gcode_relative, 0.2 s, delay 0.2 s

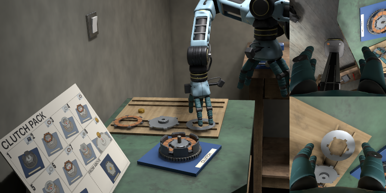R 282 -399 52, 0 0 -100, 60 80 0, 112, tips 18 -66 131, 19 66 131, -19 66 131, -19 -66 131. L 404 -77 250, 0 0 -100, 0 -100 0, 112, tips 19 66 131, 19 -66 131, -19 -66 131, -19 66 131. Base. Camera 1408 483 628, -66 -68 -33, -70 71 -8

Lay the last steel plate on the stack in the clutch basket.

T1 G91 G1 X0.0 Y0.2 Z-6.9
